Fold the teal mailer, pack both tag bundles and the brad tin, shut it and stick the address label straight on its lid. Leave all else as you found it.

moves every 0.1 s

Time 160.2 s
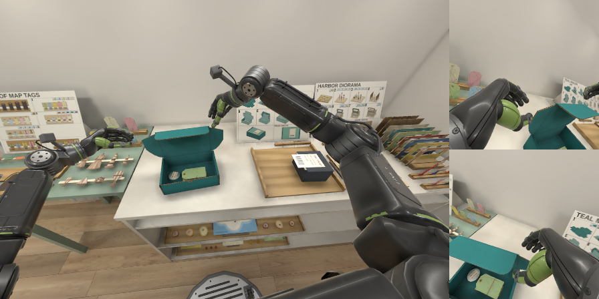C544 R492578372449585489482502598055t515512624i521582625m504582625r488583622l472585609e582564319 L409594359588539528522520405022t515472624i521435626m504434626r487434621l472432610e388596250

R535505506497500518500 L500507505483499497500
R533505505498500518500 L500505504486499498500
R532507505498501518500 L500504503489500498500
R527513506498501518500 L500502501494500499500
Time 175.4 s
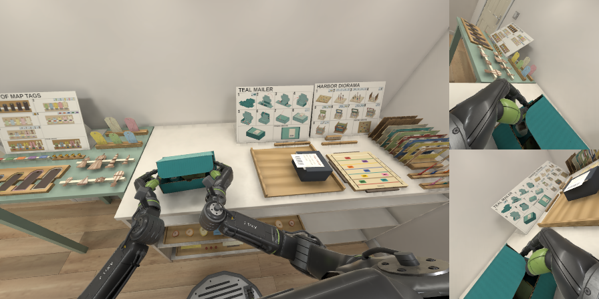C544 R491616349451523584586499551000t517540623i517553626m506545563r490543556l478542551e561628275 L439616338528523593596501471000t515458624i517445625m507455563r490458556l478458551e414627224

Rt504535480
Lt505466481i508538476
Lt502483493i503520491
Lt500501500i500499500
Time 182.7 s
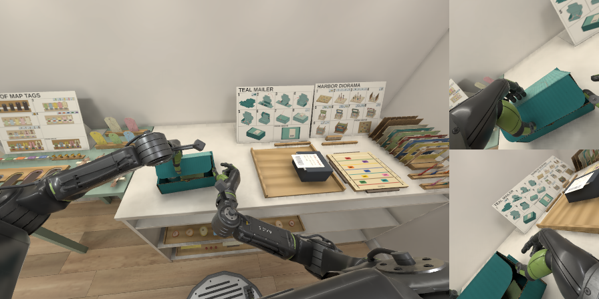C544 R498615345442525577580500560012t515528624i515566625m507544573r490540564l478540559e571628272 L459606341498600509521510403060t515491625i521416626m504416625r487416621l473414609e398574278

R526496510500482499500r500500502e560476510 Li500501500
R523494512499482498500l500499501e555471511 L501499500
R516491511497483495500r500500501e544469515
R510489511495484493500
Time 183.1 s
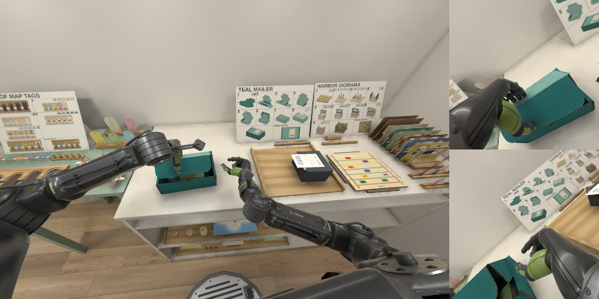C544 R505613349426531559562499578012t515528624i515566625m507544574r490540566l478539560e593616276 L458606341498600509521510403060t515491625i521416626m504416625r487416621l473414609e397574278

R508489512495484492500
R507489512495484492500l501500500
R507489512495485492500
R508488512495485492500
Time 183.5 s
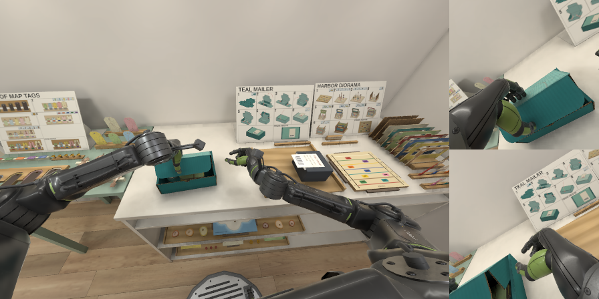C544 R508609354419544539542499591012t515528624i515566625m507544574r490540566l479539560e605602284 L459606341498600509521510403060t515491625i521416626m504416625r487416621l473414609e397574278

R507490510496487493500
R505493507497490495500 L500500499501500500500t500499500r500505500l500504500
R502496503 L499501499505500501500t500494500i500503500m500502500r500501500l500501500
L499503499509500502500t500492500r500504500l500504500
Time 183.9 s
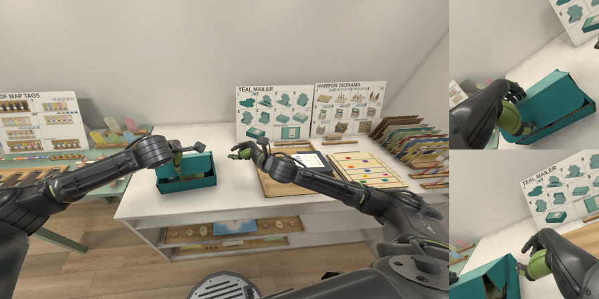C544 R510607356417549527531500595012t515528624i515566625m507544574r490540566l479539560e610591288 L458606341497599514520514403057t515489625i521417626m504417625r487418622l473416609e397574277

L499506500513500503500i500504500m500502500r500503500l500503500
L498507501516500503500t500494500i500504500m500503500r500505500l500505500
L498507502517500503500t500495499i500505499m500504499r500504500l500504500
L498508503517500503500t500495499i500505499m500504499r500504500l500504500
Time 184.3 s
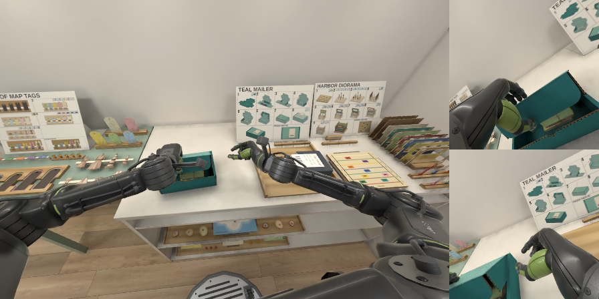C544 R510607357417549527531500595012t515528624i515566625m507544574r490540566l479539560e610591288 L458609343492593536519537409046t515482624i521422625m504421625r487423622l473422609e396579275

L498509502516500503500t500495500i500505500m500504500r500504500l500503500
L499509500514500503500t500496500r500501500l500503500e500511494
L500511497510499502500t500496500i500504500m500503500r500501500l500503500e500510495
L500513495505499501500t500495500i500504500m500503500r500501500l500503500e501509496
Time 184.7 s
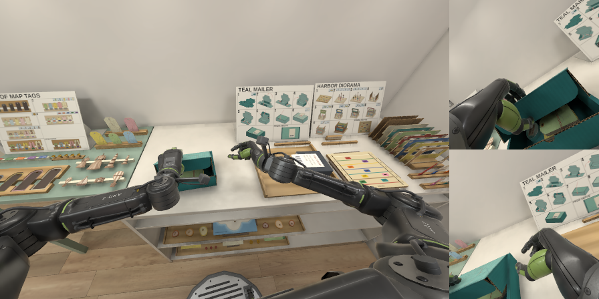C544 R510607357417549527532500595012t515528624i515566625m507544574r490540566l479539560e610592288 L458612344489585552517553417040t515480624i521425625m504424625r487425622l473426609e395584272

L500512495499500500500i500504500m500503500r500502500
L500508495494500499500t501495499l500502500
L499506496491500498500r500502500
L500504496490500498500i500504499r500501500
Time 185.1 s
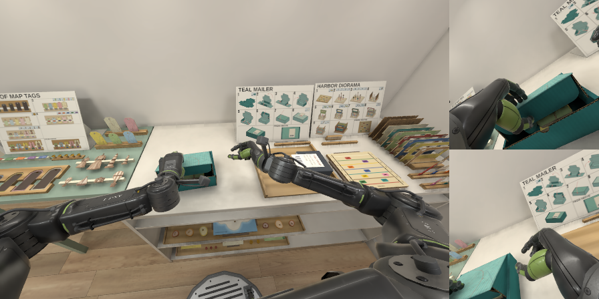C544 R510607357417549527532500595012t515528624i515566625m507544574r490540566l479539560e610592288 L459615342491589545518546413038t515478624i521426625m504425625r487427622l472428609e395585271

Lr500501500
L499501499497500499500r500501500
Lt500496500i500503500
Lm500503500
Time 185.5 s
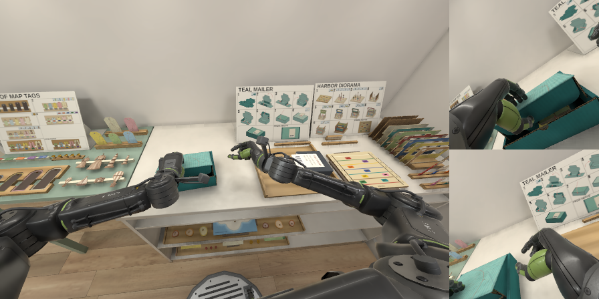C544 R510607357417549527532500595012t515528624i515566625m507544574r490540566l479539560e610592288 L459615341492590542518543411038t515479624i521426625m504425625r487428622l472428609e395584272

L499501498498500500500r500501500
L500501498495500499500t500496499
L500502497491500498500t500497499i500502499m500502499
L501502495487501498500t500499500i500501500m500501500r500499500
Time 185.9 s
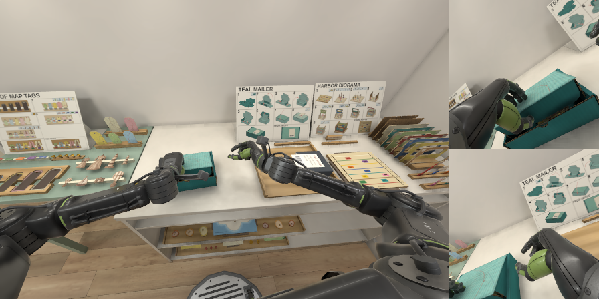C544 R510607357417549527532500595012t515528624i515566625m507544574r490540566l479539560e610591288 L459616340493594534519534408039t515479624i521426625m504423625r487428622l472428609e395583272

L501503494484501497500t500501500i500498500m500499500r500498500l500498500
L501505494484501497500t500503500i500497500m500498500r500496500l500496500e502491506
L501508494484500497500t500501500i500499500m500501499r500498500l500498500
L501509496485500497500t500503500i500498500m500500499r500497500l500497500
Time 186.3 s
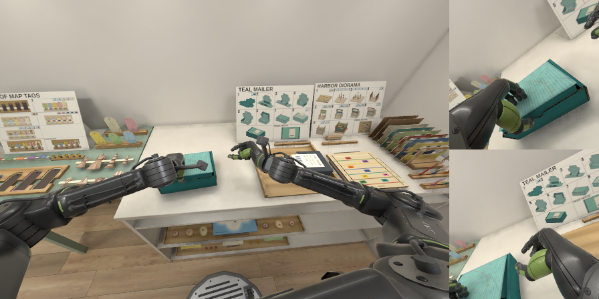C544 R510607357417549527532500595012t515528624i515566625m507544574r490540566l479539560e610591288 L460619338498599511519512403045t515481624i521422625m504420625r487425622l472425610e396580274

L501509497487500497500t500506500i500496500m500499500r500494500l500492500
L500509498491500498500t500505500m500498500
L500508499495500499500m500498500
hold
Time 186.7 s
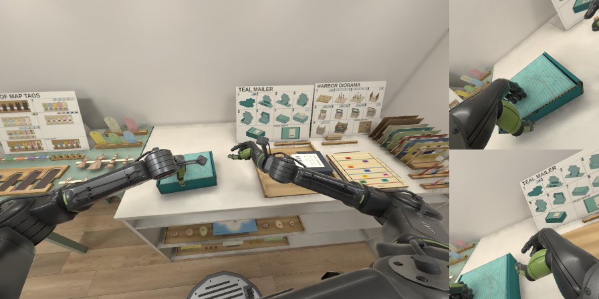C544 R510607357417549527532500595012t515528624i515566625m507544574r490540566l479539560e610591288 L460622337500600500520500402053t515486624i520419625m504418625r487419622l472418610e397581276

Li501499500
hold
L499502499
Lm501500501
hold
R501498499501499498500 L500498499
R506496499503498494500 L500487499
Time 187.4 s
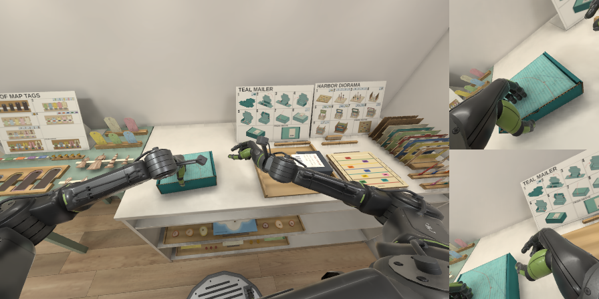C544 R510606357418551527531499595012t515528624i515566625m507544574r490540566l479539560e610591288 L460622337500600500520500402054t515486624i521418625m505417626r487419622l472418610e398580276

R513494499504497490500t500499500i500501500 L496475498t500501500i500501500l500499500
R518493499506497487500 L482472495500497503500m499502500
R520492498507496485500e514476497 L467478491499494506500r500499500e484483492
R521492498508495483500 L456487489499493507500e480486485
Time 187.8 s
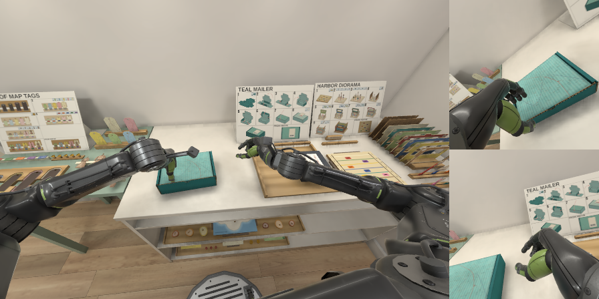C544 R519604357428564528524484596013t515527624i515567625m507544574r490540566l479539560e615583287 L450612334495600499525500403053t515487624i521419625m504419626r487419622l472417610e394575274

R521492499508495483500t500499500i500501500 L451495489499492507500e478490480
R520492499507496483500 L449500488498491508500i500499500e480493479
R520492499507496484500 L450500488498491508500t500501500m500499499l500499500e482493479
R521492499507496484500 L451499488498491508500e482493478
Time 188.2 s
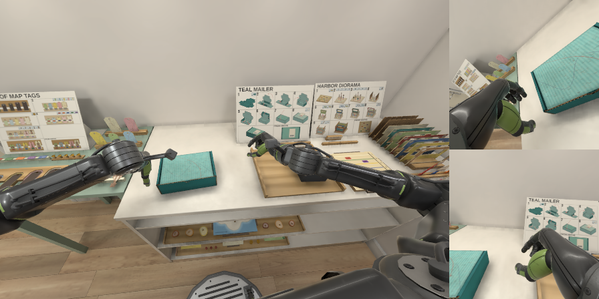C544 R529602357444576532512469594014t515526624i515568625m507544574r490540566l479539560e621574284 L429612329484599495537501407054t515487624i521419625m504419625r487418622l472416610e385571265

R521493498507495483500t500499500i499501500 L451499488498491508500t500501500m500499500r500499500e484494478
R521492498508495483500 L451499488498491508500e485493478
R520492499508496484500t500499500i500501500 L453500489499492508500
R521493499508496484500 L460500491499493507500
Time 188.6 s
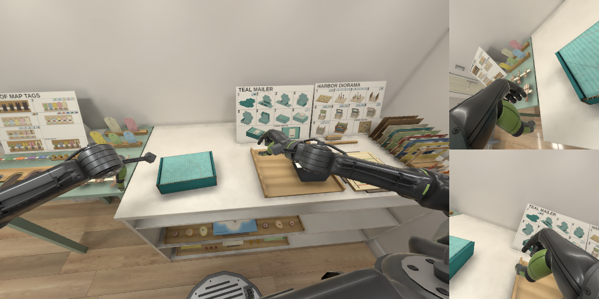C544 R538599357462584538497457590016t515525624i515568625m507544574r490540566l479539560e625568280 L408612325474596490548504412055t515488624i521418625m504418625r487418622l472416610e378569255

R521493499507495483500t500499500i500501500 L471499493499495505500
R521494498507495483500 L485499496
R520494498507496484500
R517494499506497487500
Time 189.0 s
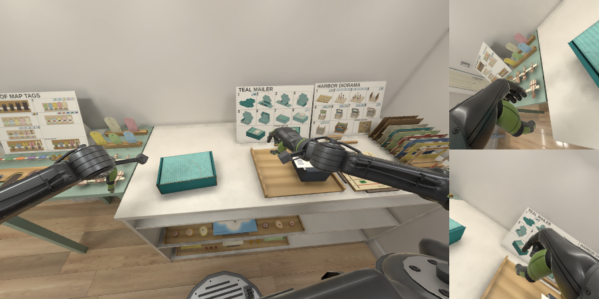C544 R548597357480587545480451585017t515525624i515569625m507544574r490540566l479539560e628562275 L402612323471595488551505414055t515488624i521418625m504418625r487418622l472416610e376568252

R513495499505497490500
R507497499503498494500
hold
R500499499
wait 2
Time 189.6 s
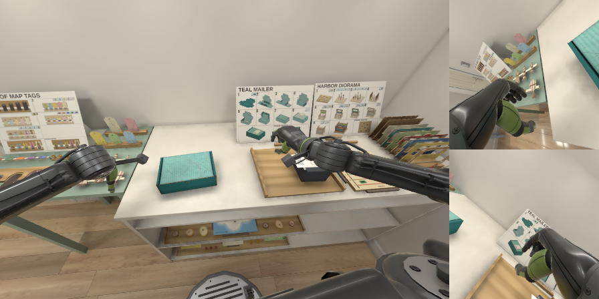C544 R551596357485587548474450583017t515525624i515569625m507544574r490540566l479539560e629560273 L402612323471595488551505414055t515488624i521418625m504418625r487418622l472416610e376568252

hold
hold
L499499499
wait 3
B500500494
B500501480
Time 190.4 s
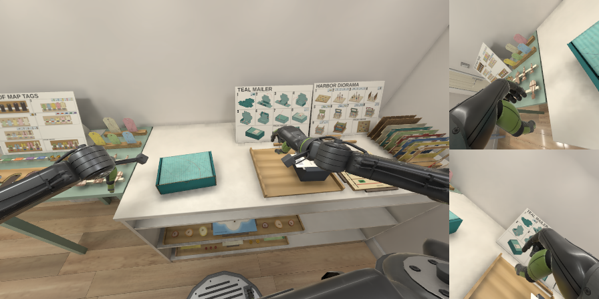C544 R551596357485587548474450583017t515525624i515569625m507544574r490540566l479539560e629560273 L402612323471595488551505414055t515488624i521418625m504418625r487418622l472416610e376568251

B500503462
B500504447
B500504440
B500504442
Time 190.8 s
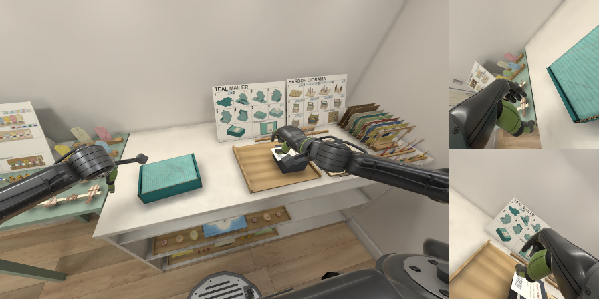C544 R551596357485587548474450583017t515525624i515569625m507544574r490540566l479539560e629560272 L402612323471595488551505414055t515488624i521418625m504418625r487418622l472416610e376568252

B500504450
B500502466
B500501485
hold
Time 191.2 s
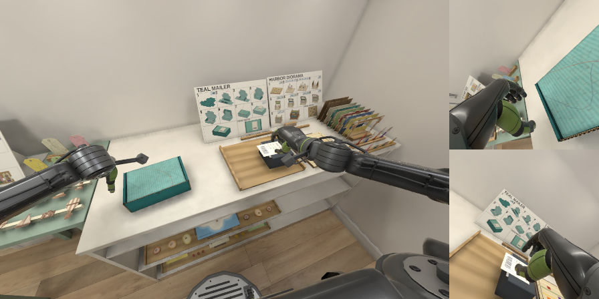C544 R551596357485587548474450583017t515525624i515569625m507544574r490540566l479539560e629560272 L402612323471595488551505414055t515488624i521418625m504418625r487418622l472416610e376568252

hold
hold
hold
hold
R501507499505501502500
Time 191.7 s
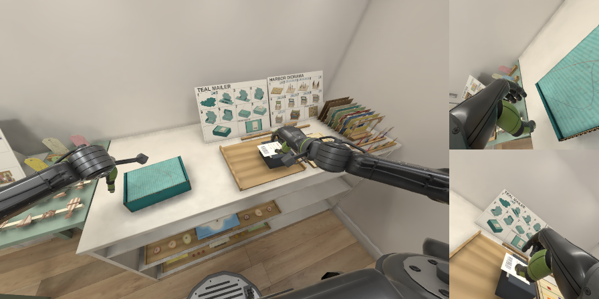C544 R551596357485587548474450583017t515525624i515569625m507544574r490540566l479539560e629560273 L402612323471595488551505414055t515488624i521418625m504418625r487418622l472416610e376568252

R501515499511501503500t500501500
R501521498514501504500t501500500
R501522498516500505500
R501524499517500505500
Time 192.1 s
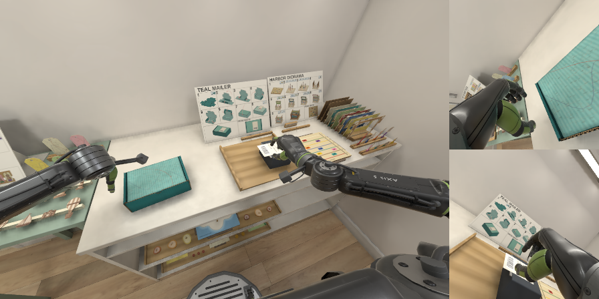C544 R551604358481575563479434572017t515525624i515569625m507544574r490540566l479539560e629563272 L402612323471595488551505414055t515488624i521418625m504418625r487418622l472416610e376568252

R500526499518501505500
R500529500518501505500
R498533502517500505500
R496527508512500503500
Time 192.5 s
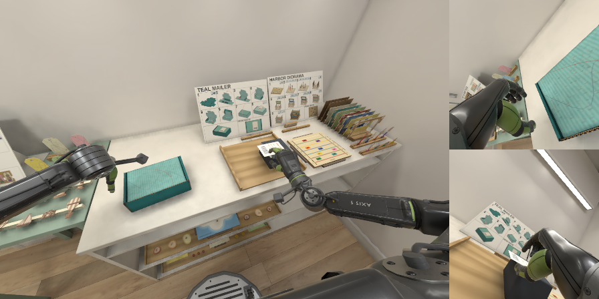C544 R551617359477555580485417553017t515525624i515569625m507544574r490540566l479539560e625576274 L402612323471595488551505414055t515488624i521418625m504418625r487418622l472416610e376568252

R494515515507500502500
R494504519
R494499519
R496498513
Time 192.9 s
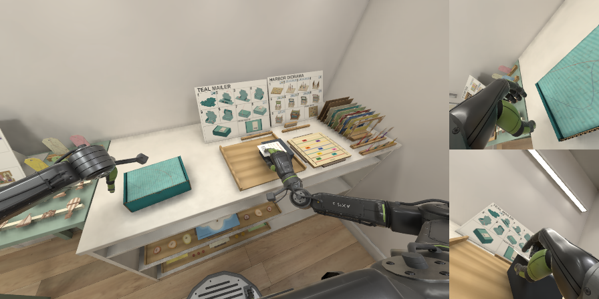C544 R549621367476550583487413548017t515525624i515569625m507544574r490540566l479539560e621585277 L402612323471595488551505414055t515488624i521418625m504418625r487418622l472416610e376568251

hold
hold
Rt500503500i500497500
Rt500504500i500496500
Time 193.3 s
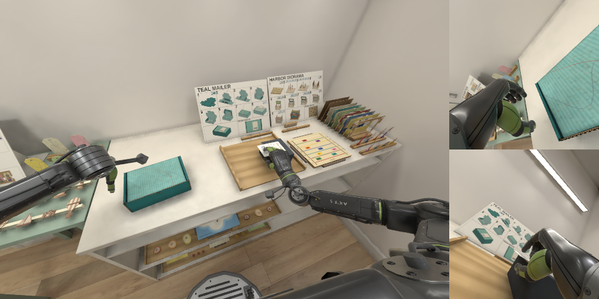C544 R548621368476550583487413548016t516525624i515569625m507544574r490540566l479539560e620585278 L402612323471595488551505414055t515488624i521418625m504418625r487418622l472416610e376568251

Rt500504500i500496500
Rt499504500i500496500
Rt499504500i500496500
Ri500496500
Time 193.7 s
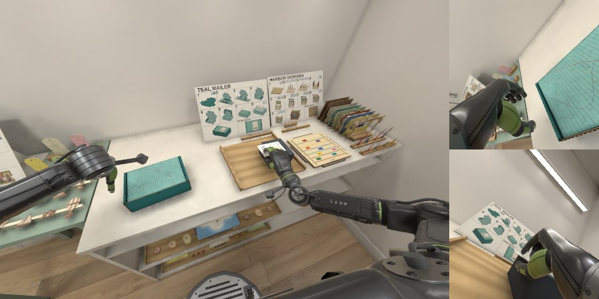C544 R548621368476550583486413548007t515531624i515563625m507544574r490540566l479539560e620585278 L402612323471595488551505414055t515488624i521418625m504418625r487418622l472416610e376568251

Rt500504500i500496500
Rt500504500i500495500
Rt500504500i500495500
Rt500504500i501495500
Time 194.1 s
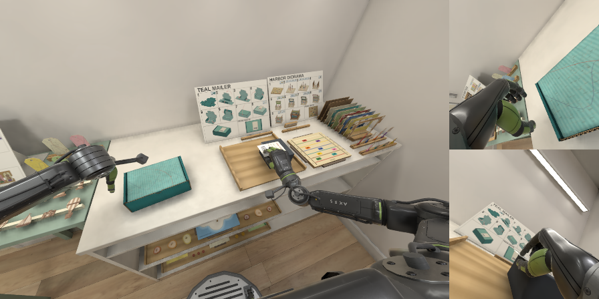C544 R548621368476550583487413548000t515536624i516558626m507544574r490540566l479539560e620585278 L402612323471595488551505414055t515488624i521418625m504418625r487418622l472416610e376568251

Rt500504500i500499500
Rt500504500
Rt500504500i500501499
Rt500504500
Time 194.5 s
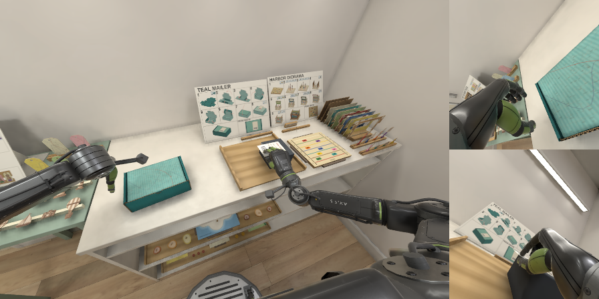C544 R548621368476550583486413548000t515540624i516558625m507544574r490540566l479539560e620585278 L402612323471595488551505414055t515488624i521418625m504418625r487418622l472416610e376568252

Rt500502499i501495499
Rt501509496i502487496m500500498r500500498l500500498
Rt502515493i504480493m500500497r500500497l500500497
Rt502517492i504479491m500500497r500500497l501500497
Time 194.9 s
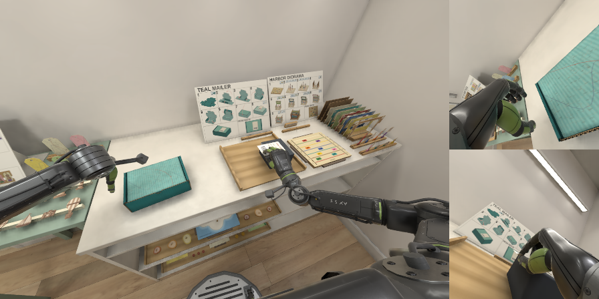C544 R549620368476550583487413548000t516544623i518556625m507544572r490540564l479539558e620585278 L402612323471595488551505414055t515488624i521418625m504418625r487418622l472416610e376568251

Rt501515493m500500497r500500497l501501497
Rt501514494m500500497r500500497
Rm500500497r500500497l500500498
Rm500500497r500500497l500500498
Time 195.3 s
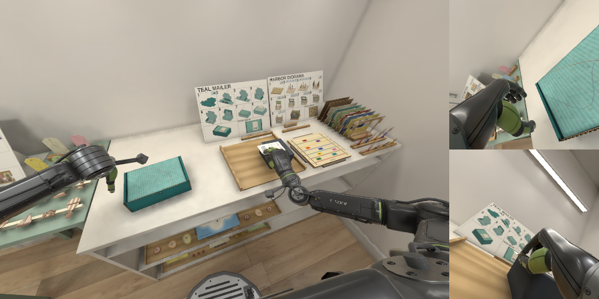C544 R548620368476550583487413548000t515545622i516555625m507544568r490540560l479540555e620585278 L402612323471595488551505414055t515488624i521418625m504418625r487418622l472416610e376568252

Rm500500497l500500498
Rm500500497r500501498l500501498
hold
Rm500501498r500501498l500501498
hold
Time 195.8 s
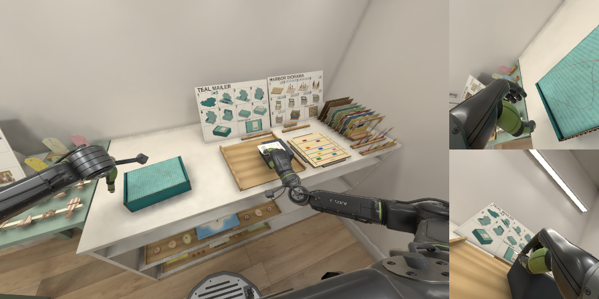C544 R548620368476550583487413548000t515545622i516555625m507545564r490541557l479541552e620585278 L402612323471595488551505414055t515488624i521418625m504418625r487418622l472416610e376568251

hold
R501494498t503513494m500500499r499502499l500501500
R501486498e504489501
R501479497499500499500
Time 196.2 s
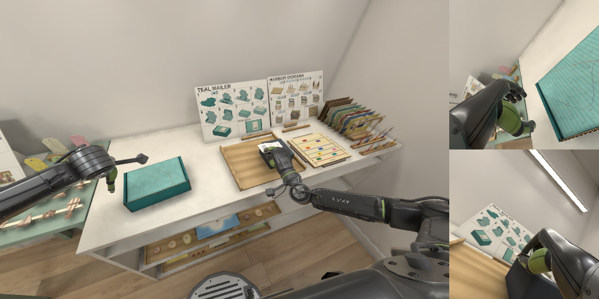C544 R549617368476550583486413548000t515545622i516554625m507545563r490543556l478542551e621583278 L402612323471595488551505414055t515488624i521418625m504418625r487418622l472416610e376568251

R500475497
R501465497496500499500
R501456497492500498500
R501455496492500497500
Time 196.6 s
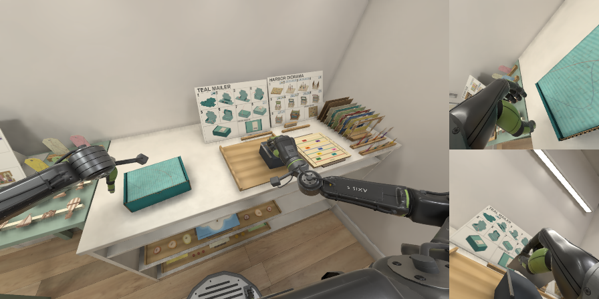C544 R549602367478557579484418555000t515545622i516554625m507545563r490543556l478542551e625574277 L402612323471595488551505414055t515488624i521418625m504418625r487418622l472416610e376568251

R500463496493500498500
R500477497496500499500
R500490498
hold
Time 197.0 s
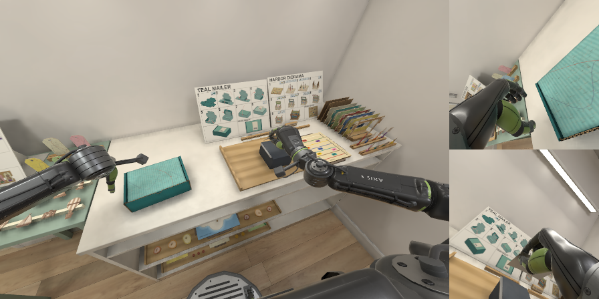C544 R549594366479562576483421559000t515545622i516554625m507545563r490543556l478542551e627568275 L402612323471595488551505414055t515488624i521418625m504418625r487418622l472416610e376568252

hold
hold
hold
Re500506498
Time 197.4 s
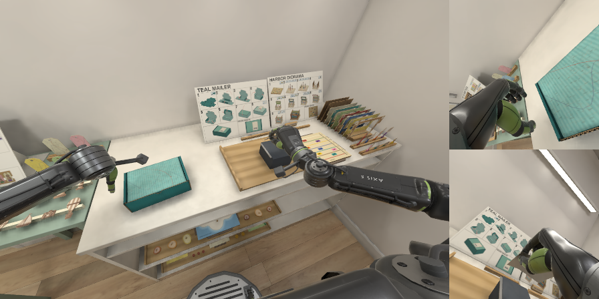C544 R549594366479561576483421559000t515545622i516554625m507545563r490543556l478542551e627568275 L402612323471595488551505414055t515488624i521418625m504418625r487418622l472416610e376568251

Re500510496
Rt504514494e500510496
Re499511496
Re499513495
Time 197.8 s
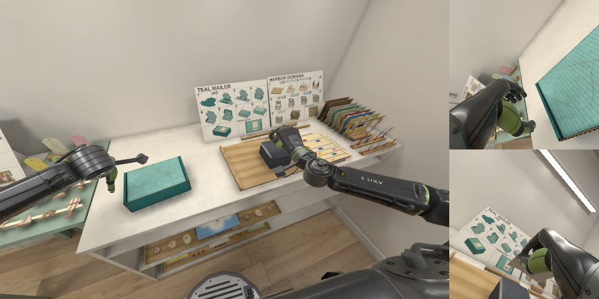C544 R549594366478561576483421559000t515545622i516554625m507545563r490543556l478542551e627572274 L402612323471595488551505414055t515488624i521418625m504418625r487418622l472416610e376568252

hold
Re499507498
R500498500500500500500
R500499499
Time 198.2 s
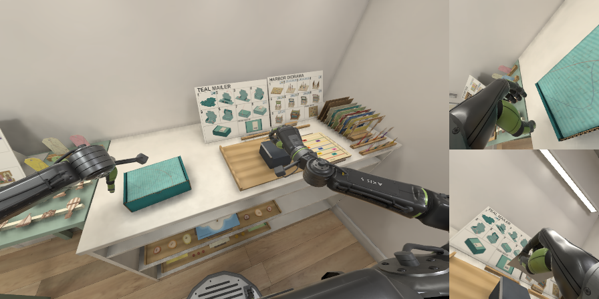C544 R549594367478562576483421559000t515545622i517554625m507545563r490543556l478542551e626574272 L402612323471595488551505414055t515488624i521418625m504418625r487418622l472416610e376568252

hold
hold
R489499495500494500500
R478499492500488500500
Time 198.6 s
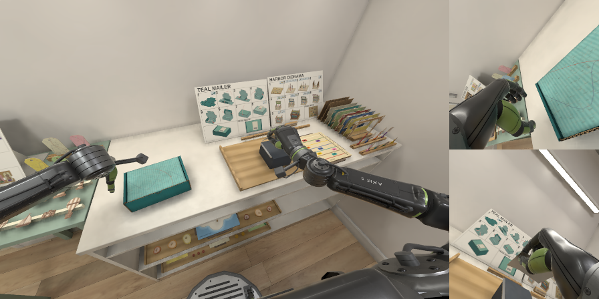C544 R546594365474562574479421558000t515545622i517554625m507545563r490543556l478542551e626574272 L402612323471595488551505414055t515488624i521418625m504418625r487418622l472416610e376568252

R471499490500484500500
R467500489500482501500
R464500488500481501500
R463499488501480500500
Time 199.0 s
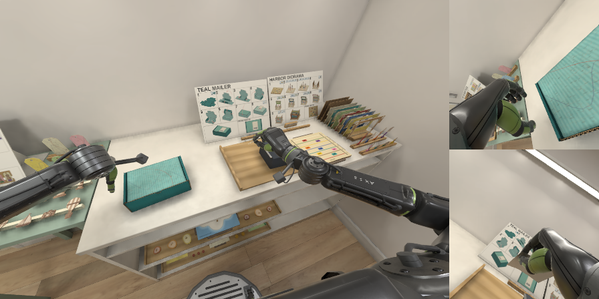C544 R531595361455562565465421551000t515545622i517554625m507545563r490543556l478542551e624578275 L402612323471595488551505414055t515488624i521418625m504418625r487418622l472416610e376568252

R464498488501480500500
R465500488500481500500
R464499489500481501500
R464499489500480501500
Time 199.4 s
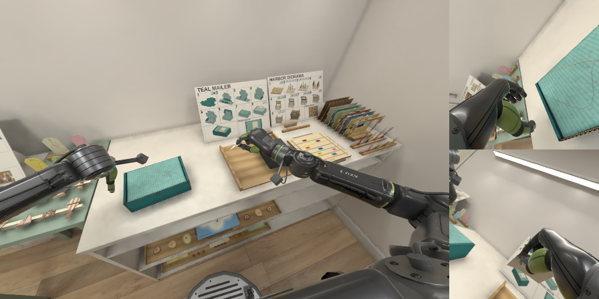C544 R515595356438561550453421539000t515545622i517554625m507545563r490543556l478542551e620582281 L402612323471595488551505414055t515488624i521418625m504418625r487418622l472416610e376568252

R464500489500480500500t505514494
R464500489500481500500
R464499489500481500500
R464499489500481500500
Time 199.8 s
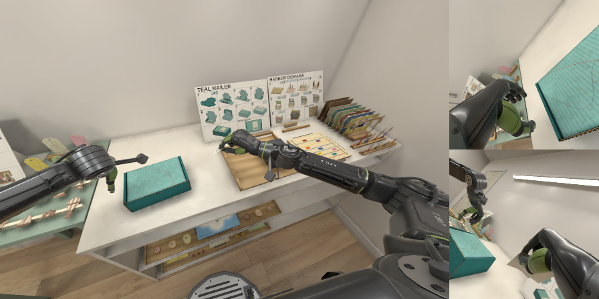C544 R498595350427561530444421523000t515544622i517554625m507545563r490543556l478542551e613583291 L402612323471595488551505414055t515488624i521418625m504418625r487418622l472416610e376568251

R464499489500481500500e473506526
R464500489500481501500e470509525
R463500489500480501500e467507526
R463499490500481500500e464504526
